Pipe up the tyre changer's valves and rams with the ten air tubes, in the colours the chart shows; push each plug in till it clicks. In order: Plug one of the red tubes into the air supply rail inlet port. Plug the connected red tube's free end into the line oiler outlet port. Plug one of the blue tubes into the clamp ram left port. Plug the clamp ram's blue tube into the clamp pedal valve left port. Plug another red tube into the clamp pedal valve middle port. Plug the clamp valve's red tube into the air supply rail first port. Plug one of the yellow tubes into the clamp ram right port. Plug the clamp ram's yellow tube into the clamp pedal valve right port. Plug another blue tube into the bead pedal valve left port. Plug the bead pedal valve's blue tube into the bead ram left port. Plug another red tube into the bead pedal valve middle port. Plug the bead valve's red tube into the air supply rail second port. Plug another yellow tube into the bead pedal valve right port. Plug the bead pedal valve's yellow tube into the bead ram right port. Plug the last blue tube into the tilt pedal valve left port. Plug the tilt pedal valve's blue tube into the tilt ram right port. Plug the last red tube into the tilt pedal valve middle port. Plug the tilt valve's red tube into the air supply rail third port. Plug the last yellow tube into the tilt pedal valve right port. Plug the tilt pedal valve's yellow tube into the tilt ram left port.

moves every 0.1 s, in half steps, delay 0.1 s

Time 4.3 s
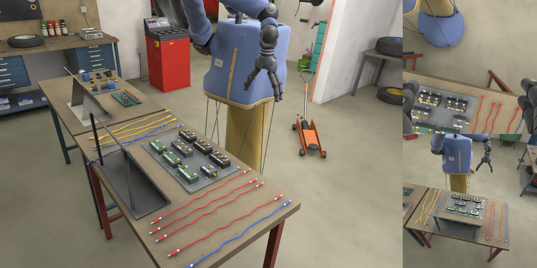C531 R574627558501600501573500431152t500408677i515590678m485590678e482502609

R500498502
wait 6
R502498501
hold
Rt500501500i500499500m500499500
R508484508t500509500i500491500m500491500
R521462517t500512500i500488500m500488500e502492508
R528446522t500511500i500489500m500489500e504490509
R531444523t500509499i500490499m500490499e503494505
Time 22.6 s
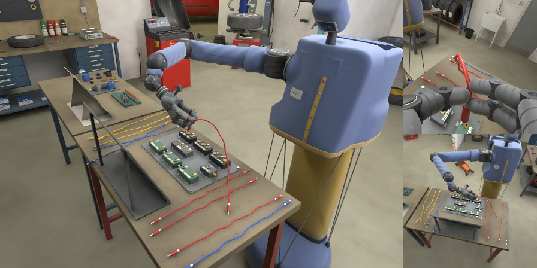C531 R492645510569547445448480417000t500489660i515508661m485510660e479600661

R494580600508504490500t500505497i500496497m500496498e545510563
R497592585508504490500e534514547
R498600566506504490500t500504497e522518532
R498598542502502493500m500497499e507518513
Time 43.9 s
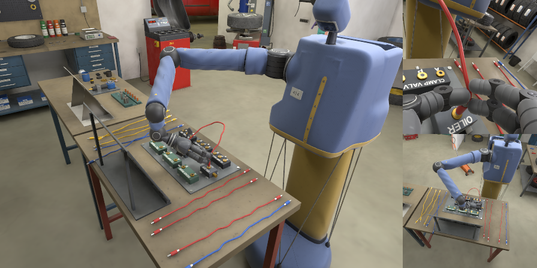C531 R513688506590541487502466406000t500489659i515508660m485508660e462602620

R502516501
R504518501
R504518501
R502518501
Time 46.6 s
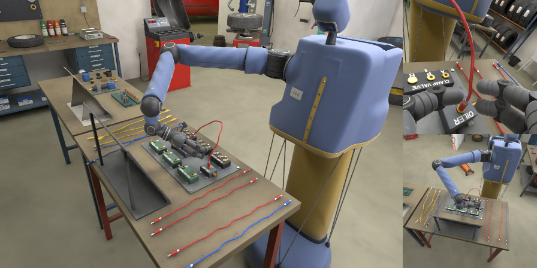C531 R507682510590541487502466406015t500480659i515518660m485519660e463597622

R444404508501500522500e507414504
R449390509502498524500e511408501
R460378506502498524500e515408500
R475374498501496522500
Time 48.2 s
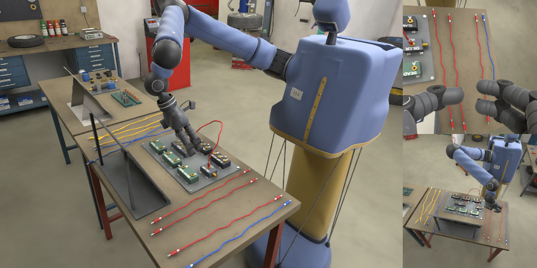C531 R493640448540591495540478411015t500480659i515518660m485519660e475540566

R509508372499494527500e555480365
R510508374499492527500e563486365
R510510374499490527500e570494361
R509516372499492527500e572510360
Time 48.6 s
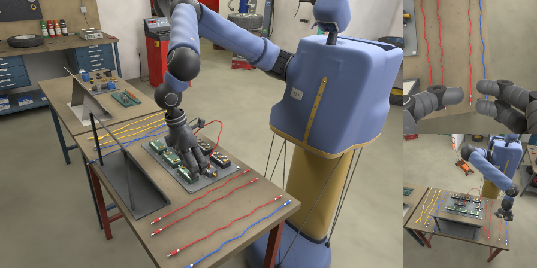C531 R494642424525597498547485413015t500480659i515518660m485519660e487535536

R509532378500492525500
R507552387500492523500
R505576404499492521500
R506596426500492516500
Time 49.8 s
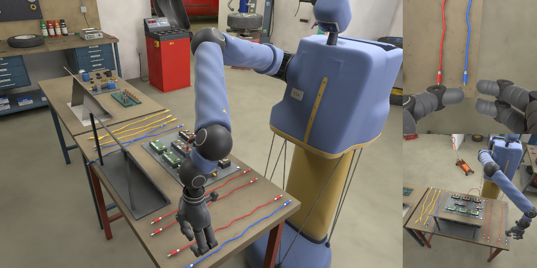C531 R495679386500600500560500420015t500480659i515518660m485519660e508556492

hold
hold
R500498502
R500498502
hold
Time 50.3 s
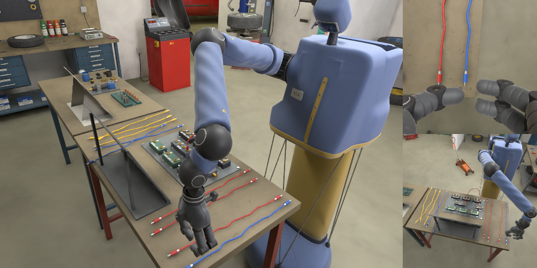C531 R494679386500600500560500420015t500480659i515518660m485519660e507556492

hold
R506530507
R509564512
R510588516
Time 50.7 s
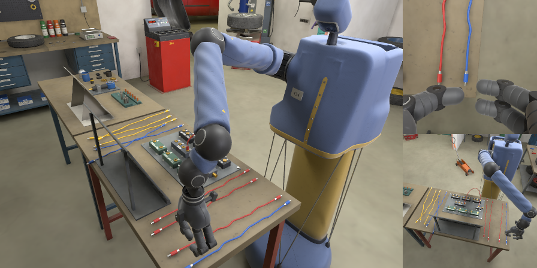C531 R494679386500600500560500420015t500480659i515518660m485519660e507558492

R510590516e483556496
R510580516e488548495
R507562511
R506548507
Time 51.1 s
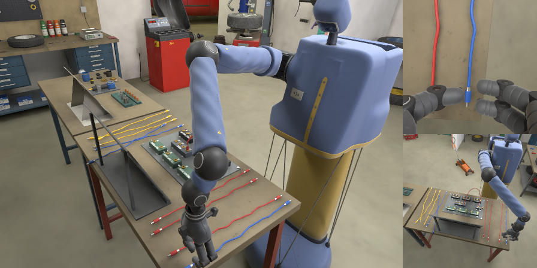C531 R496698390500600500560500420015t500480659i515518660m485519660e503568492

R505538503
R502530501
R502522500
hold
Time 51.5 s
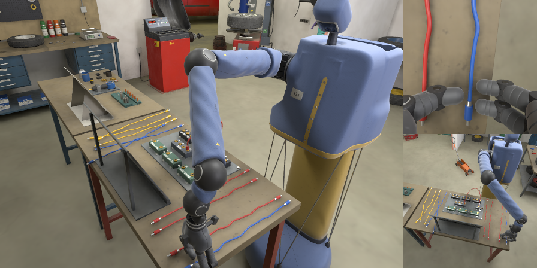C531 R497709391500600500560500420015t500480659i515518660m485519660e502574491

hold
R502498501
hold
Rt500504500i500496500m500496500
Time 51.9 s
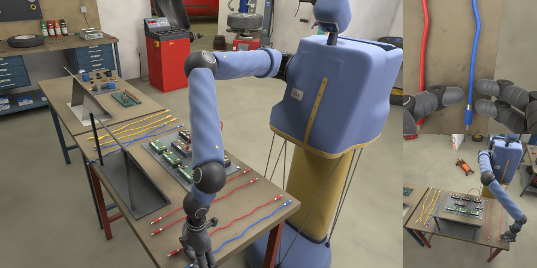C531 R497711391500600500560500420015t500480659i515518660m485519660e501575491

Rt500505500i500495500m500495500
Ri500495500
Rt500504500i500495500m500495500
Rt500504500i500495500m500495500
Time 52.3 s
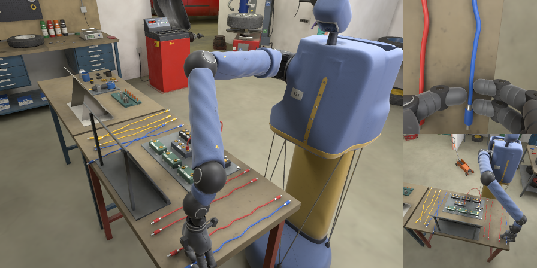C531 R496711391500600500560500420006t500485659i515514660m485514660e501575491

Ri500495500m500495500
Rt500504499i500495499m500499500
Rt500505499i500494499m500501500
Rt500500499i500494499
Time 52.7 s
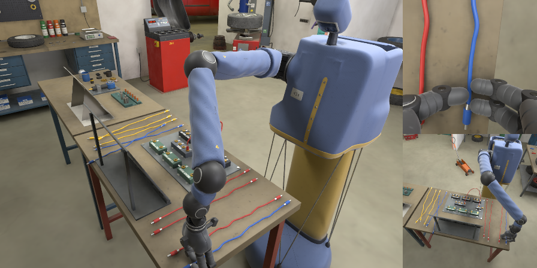C531 R496711391500600500560500420001t500487660i515510661m485511660e501575491

Ri500497499
Rt500508495i500493496m500492497
Rt500517490i500488492m500486493
Rt500522485i500484489m500482490
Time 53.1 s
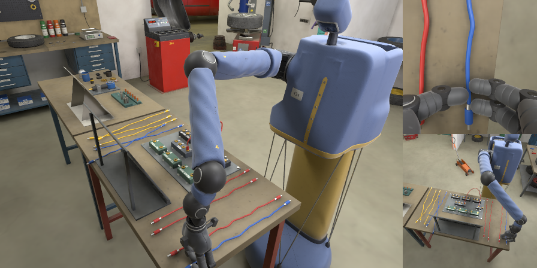C531 R496711391500600500560500420000t500488659i515508661m485511660e501575491

Rt500517488i500486491m500487492
Rt500517488i500485491m500487493
Rm500488493
Rt500518487i500484490
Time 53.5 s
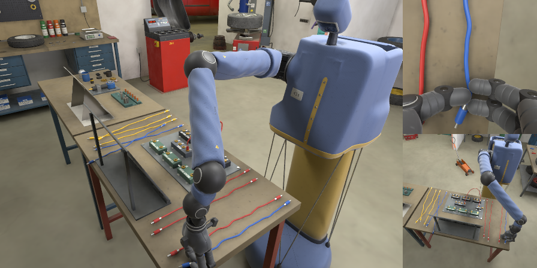C531 R496711391500600500560500420000t500490659i515508660m485507659e501575491

R502496500m500487492
R502492500t500519487i500483490
R504482499t500519486
R504470501i500483489m500486492
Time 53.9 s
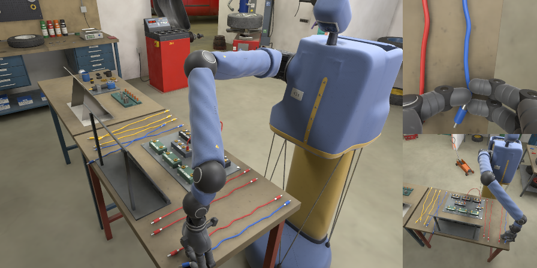C531 R496711391500600500560500420000t500490659i515508660m485507659e501575491

R502456501t500520486i500482489
R502448500e508472500
R504462499m500486491
Rt500520485
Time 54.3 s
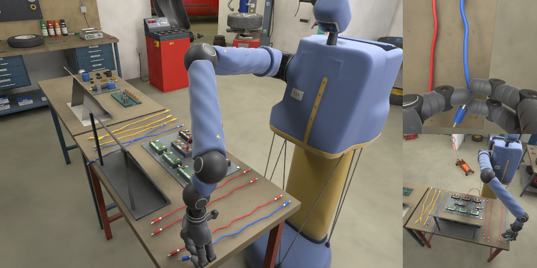C531 R496701391500600500560500420000t500491659i515508661m485507659e502569493

R502498500
hold
hold
hold
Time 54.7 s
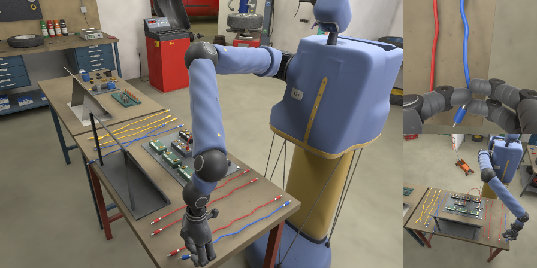C531 R496701391500600500560500420000t500491659i515508661m485507659e502568493

hold
hold
hold
hold
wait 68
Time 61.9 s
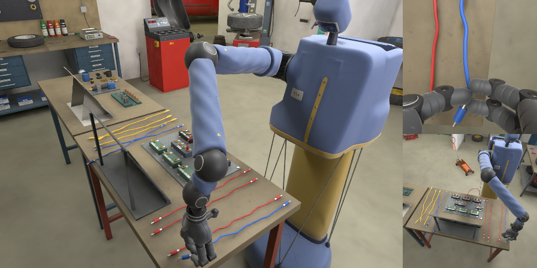C531 R496701391500600500560500420000t500491659i515508661m485507659e502568493

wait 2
R502492501
R497464505500502500500
R488430509498504499500
R478400518495506497500e485444539
R467384527493506498500
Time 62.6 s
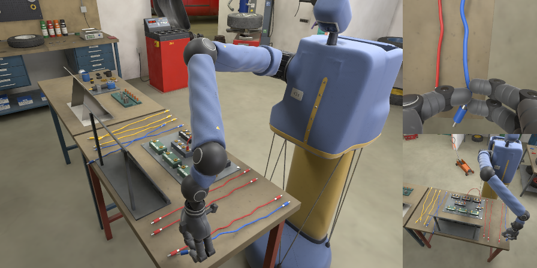C531 R495694392500600499558499419000t500491659i515508661m485507659e500564496

R458376529493508498500
R452378532493510496500
R449382535492512494500e474450568
R446386538490514492500e475452572
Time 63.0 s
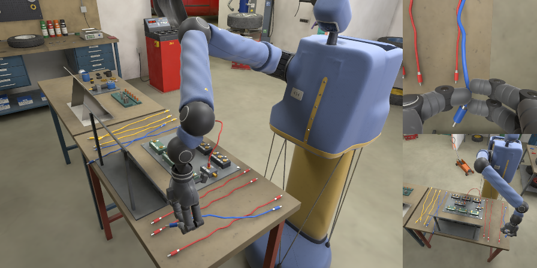C531 R486669397502600493553493416000t500491659i515508661m485507659e495549510

R443388545488516493500
R443396553487516491500e467464591
R451412568487520489500e459474607
R458428579484526487500e449490626
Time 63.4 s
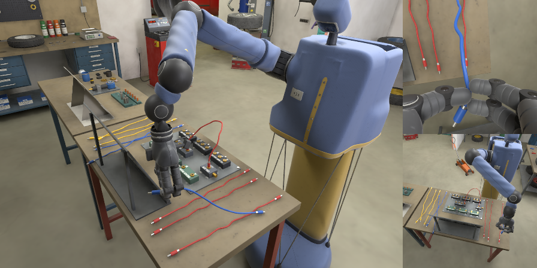C531 R473645407506598484543483411000t500491659i515508661m485507659e488538530

R469454584482528484500e442514638
R482476585483526482500
R492490584483526482500
R498500583483526482500
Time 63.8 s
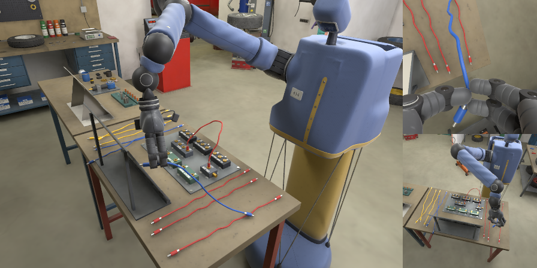C531 R466635424512595470522468408000t500491659i515508661m485507659e476539560

R503514588484526479500e460562638
R508522589486526479500
R512526590486526477500
R513532594485526475500
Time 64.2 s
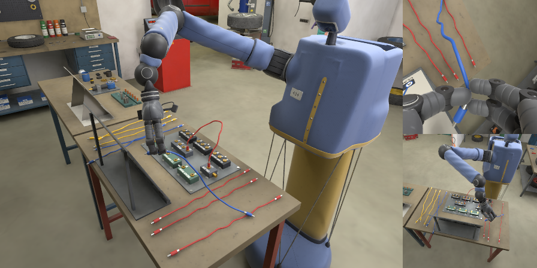C531 R466637443517588456498456410000t500491659i515508661m485507659e468551590

R512534596485526473500e494586648
R512534598484526471500e506586649
R515536599484524471500e518588646
R515536601484524469500e531588647
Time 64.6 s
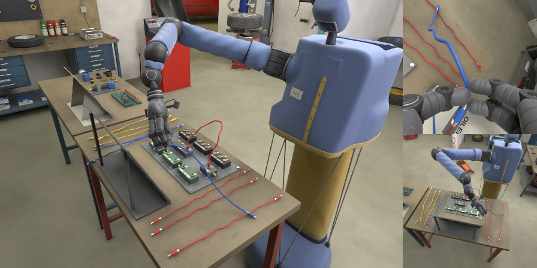C531 R468643461522580444474449418000t500491659i515508661m485507659e466568622

R515536601485524467500e542582642
R514540604485522465500e553580639
R514548606484520463500e563578637
R515552608484520463500
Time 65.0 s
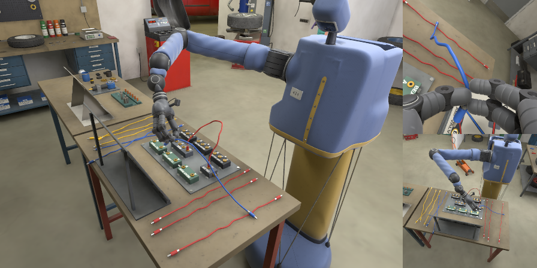C531 R471652485528565430445451433000t500491659i515508661m485507659e475586653

R514566604484518463500
R513580594484516463500
R509588568487512472500
R505586536490506484500
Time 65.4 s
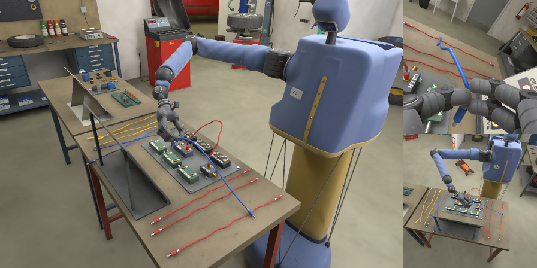C531 R474666507532549419424462447000t500491659i515508661m485507659e490600678

R503574512492500492500
R502556501
R502530501498500499500
R504508501
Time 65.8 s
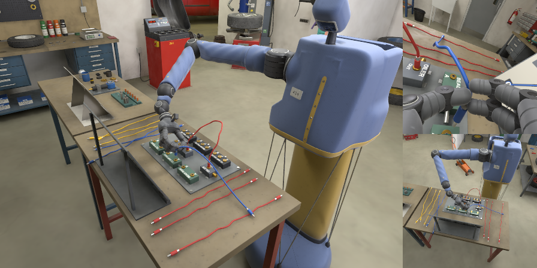C531 R474681512534541415420466451000t500491659i515508661m485507659e492605680

hold
hold
hold
hold
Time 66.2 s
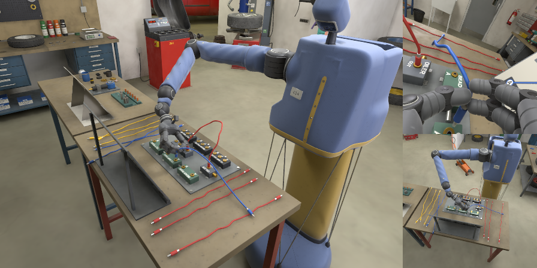C531 R475683513534540415420466452000t500491659i515508661m485507659e492605680

R503496497
R503494497
hold
hold
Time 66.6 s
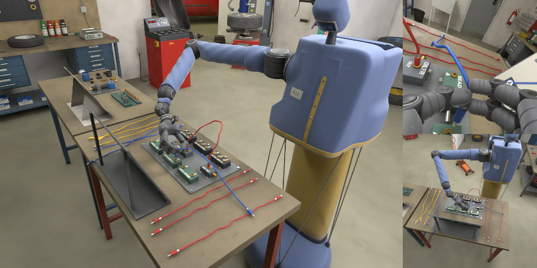C531 R475683512534540415420466451000t500491659i515508661m485507659e492605680

hold
hold
R500506510
R499514519e504498507
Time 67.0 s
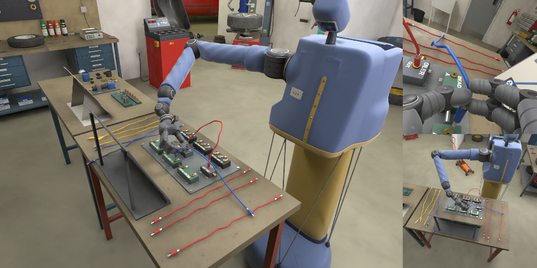C531 R475683512534540415420466451000t500491659i515508661m485507659e492605680

R499514513e505496503
R500506500
R501504498
hold
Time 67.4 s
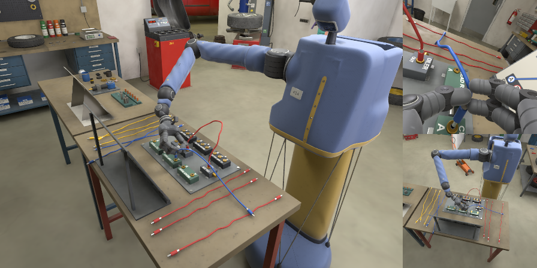C531 R474686514534540415420466452000t500491659i515508661m485507659e492605680

hold
hold
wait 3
R504496501
hold
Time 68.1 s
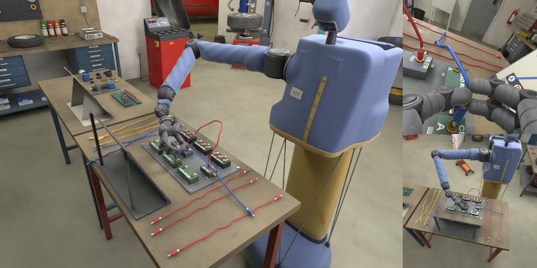C531 R474686514534540415420466451000t500491659i515508661m485507659e492605680

hold
hold
R501502498
R501506496
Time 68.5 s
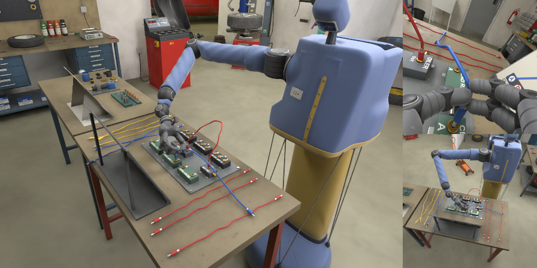C531 R474686514534540415420466452000t500491659i515508661m485507659e493605680

R501506496
R501504498
R503504497
R504506499
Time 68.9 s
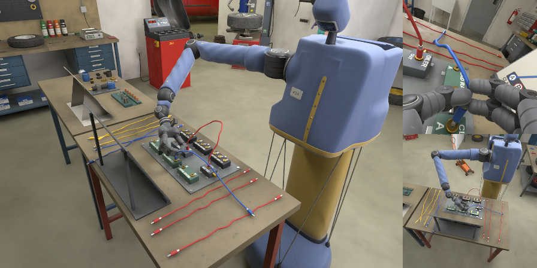C531 R474688514534540415420466451000t500491659i515508661m485507659e492605679

R503506503
R500502508
R498500515
R497500521
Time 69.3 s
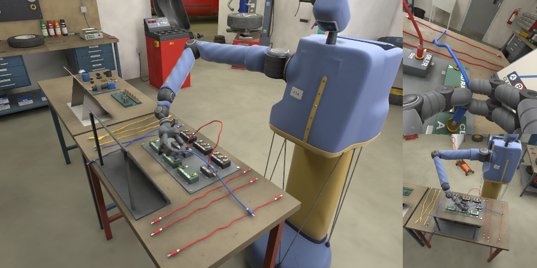C531 R474688514534540415420465451000t500491659i515508661m485507659e492605679

R498500523t500519486i500482489
R499502521t500517488i500484491m500488493
R499504513t500515490i500486492m500490494
R501506504t500512491i500487493m500492495
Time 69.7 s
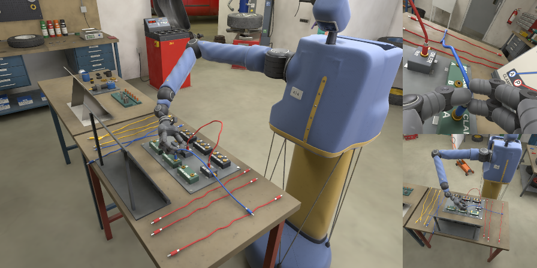C531 R473688518534540415420466452000t500491659i515508661m485507659e494605682

Rt500510493i500489494m500493496
Rt500508495i500491496m500495498
Rt500506496i500493496m500497498
Rt500503498i500495498m500499499
